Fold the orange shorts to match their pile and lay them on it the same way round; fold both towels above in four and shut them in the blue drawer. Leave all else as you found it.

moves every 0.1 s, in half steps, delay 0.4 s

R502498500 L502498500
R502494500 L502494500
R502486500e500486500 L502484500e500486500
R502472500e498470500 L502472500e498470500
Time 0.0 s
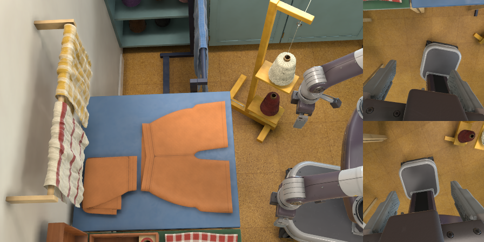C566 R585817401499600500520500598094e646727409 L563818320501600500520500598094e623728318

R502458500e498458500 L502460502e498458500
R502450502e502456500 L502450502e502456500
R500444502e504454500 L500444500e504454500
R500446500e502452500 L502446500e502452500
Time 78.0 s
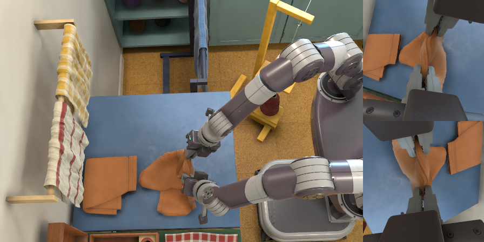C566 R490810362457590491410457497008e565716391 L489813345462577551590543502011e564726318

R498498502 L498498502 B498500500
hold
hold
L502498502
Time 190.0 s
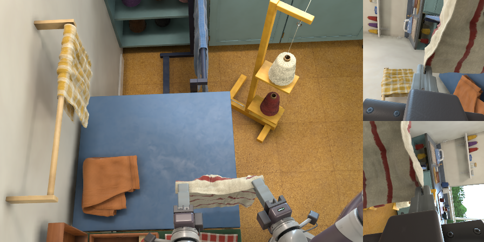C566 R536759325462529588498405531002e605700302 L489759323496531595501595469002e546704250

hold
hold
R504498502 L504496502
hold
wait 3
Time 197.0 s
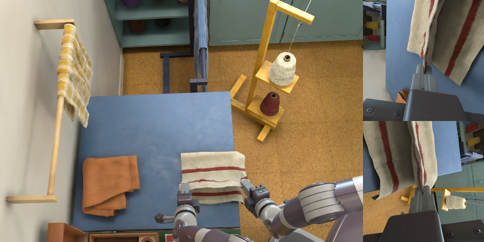C566 R537844346462559572498422563002e573742306 L487843344497562578503578438002e524752276

R505520488496500498500 L499518488
hold
L498496502498500502500
L498496502
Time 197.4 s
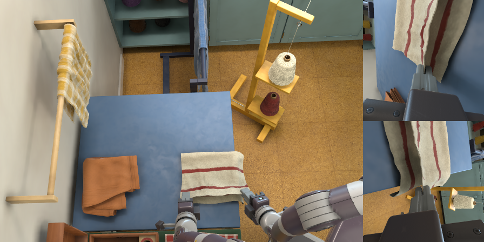C566 R537851340462562569498425566002e571747303 L487851338498566575503575434002e523756274

hold
R504498502500502500520 L498496500500498500520
R504494500498502500500 L498492500
R500490498 L502490498498500500500
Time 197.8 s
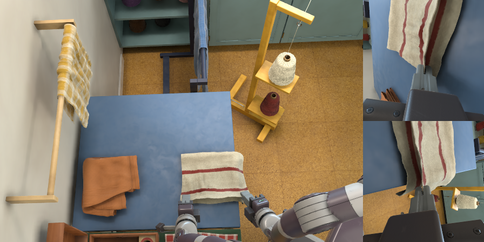C566 R537853339462563568497425567002e571749302 L487853337498567574503574433002e522757274

R500490498498500500500 L504488498
R500490496498500500500 L506490497498500500500
L504494498
hold
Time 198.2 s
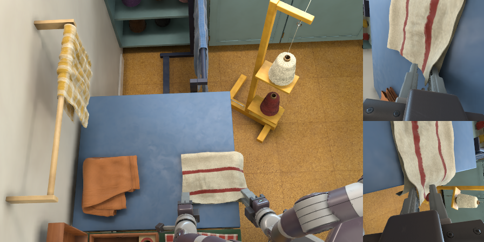C566 R537852339463563568497426567022e571749302 L487852337497567574503574433022e522757274

L502498500
hold
hold
hold
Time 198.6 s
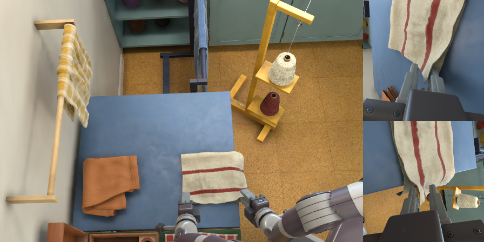C566 R537851338463564567497427568022e572747302 L487851336497568574503574432022e522755274

R504498502
L504496502
hold
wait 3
R503492486498500500500 L503492488498500500500
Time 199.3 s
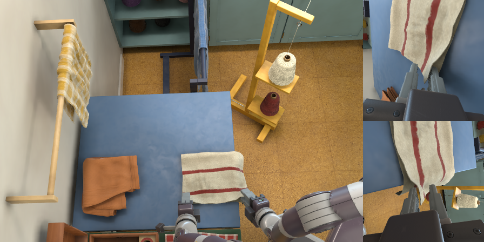C566 R537851338463564568497427568022e572747302 L487851336497568574503574432022e523755274

R503486472 L504486474496500500500
R503484466498500500500 L503484468
R503484468496500500500 L503482468498500500500
R502480474 L503480472498498500500
R503476484500498500500 L502476478
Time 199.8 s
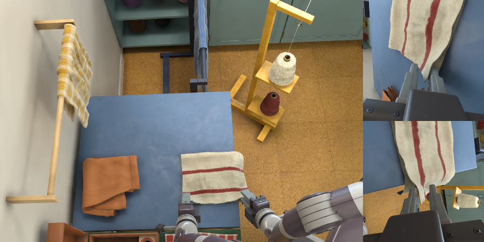C566 R537850336463564567497427568022e572746301 L487850335497568573503573432022e523754273

R501472494506492501500 L501472484504494502500
R498468504512488501500 L499466488510490503500
R495462510514486503500 L499462488516486505500
R495458514516486505500 L497456490518484504500
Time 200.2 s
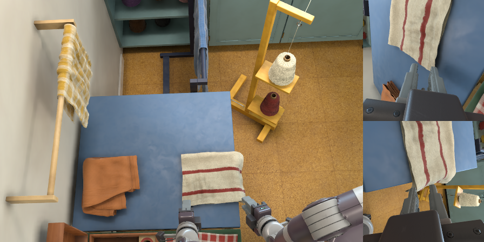C566 R537846330462565566497428570022e574742297 L488846328496569572504572431022e523749270

R494452519520484504500 L497452492520484504500
R490450523522482504500 L497448492522482504500
R489448529523480506500 L497446492522480504500
R487446533525478506500e512488527 L497446494524480504500e509486493
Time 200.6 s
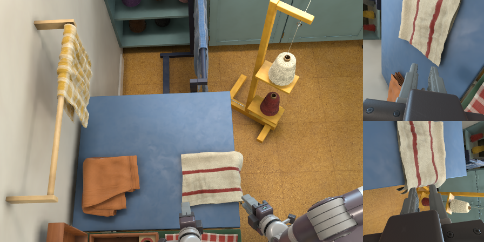C566 R536839331456559567492423563022e577738296 L487839325489563577507578438022e524743266

R487446535525478508500 L498446498525478508500e514484495
R487448539525478512500 L500448502525478512500e520490500
R486450543526476516500 L503450506524476516500
R486450545524476518500 L503452510524476518500
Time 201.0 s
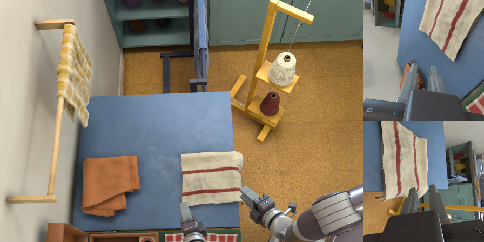C566 R534828336444546569487413548022e578735299 L486828323476549584513587453022e528738262

R486452549522476520500 L503452516524476518500
R485454554522474520500 L506452520524476518500
R485456558522476520500 L510454523522476520500
R487458559522476520500 L512458527522476520500
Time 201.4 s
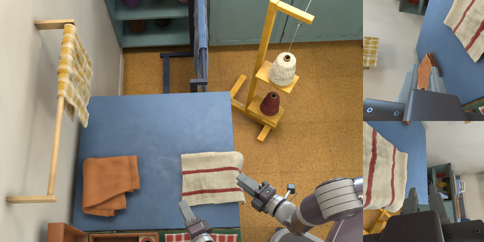C566 R530817345429528565489405529022e580733307 L486817323457531585511595471022e532736263

R487460561522476518500 L513460531522476518500
R489464561520478516500 L513464535522478516500
R489468561518480516500 L515466535520480516500
R489470559518480516500 L515470533517480514500
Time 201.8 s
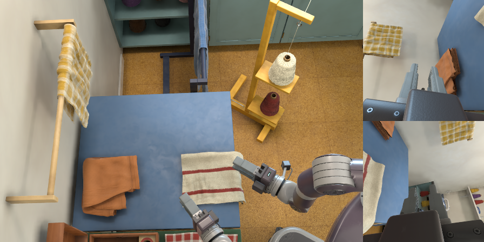C566 R526808357416507554499401512022e580735322 L487808328440510579501599488022e537736269

R491474555515482515500 L515474533517482514500
R493478553515484513500 L515478533515484513500
R492480547513486511500 L515480529513486511500
R494482543511486509500 L514482527513486511500
